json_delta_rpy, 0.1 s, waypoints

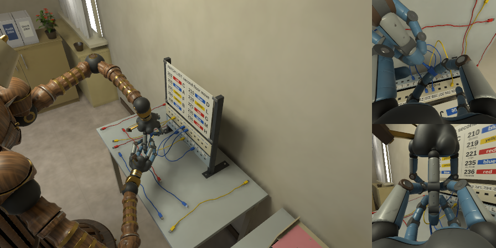R 626 92 1029, 61 73 31, 69 -29 -67, 33, tips 0 -26 179, 27 0 179, 0 27 178, -28 0 178. L 669 144 1029, 20 23 -95, -76 65 0, 9, tips 0 15 161, 116 0 177, 0 -14 161, -115 0 177. Base. Camera 374 -921 2049, 33 68 -65, 91 -42 2

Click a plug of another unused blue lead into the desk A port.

{"right": {"position": {"x": 13.3, "y": 15.8, "z": -5.3}, "rotation": {"roll": -0.2, "pitch": 0.1, "yaw": -0.2}, "grip": 0.14, "thumb": {"thumb_x": 0.0, "thumb_y": 3.7, "thumb_z": -1.4}, "index": {"index_x": -4.0, "index_y": 0.0, "index_z": -1.9}, "middle": {"middle_x": 0.0, "middle_y": -3.6, "middle_z": -1.8}, "ring": {"ring_x": 4.4, "ring_y": 0.0, "ring_z": -1.9}}, "left": {"position": {"x": -2.4, "y": -2.8, "z": -0.7}, "rotation": {"roll": -0.2, "pitch": 0.2, "yaw": 0.6}, "grip": 0.00, "thumb": {"thumb_x": 0.0, "thumb_y": -6.9, "thumb_z": -4.9}, "index": {"index_x": -0.1, "index_y": 0.1, "index_z": 0.0}, "middle": {"middle_x": -0.1, "middle_y": 12.0, "middle_z": -8.7}, "ring": {"ring_x": -0.1, "ring_y": 0.0, "ring_z": -0.1}}, "base": {"forward": 0.0, "left": -0.1, "turn_left": 0.0}}
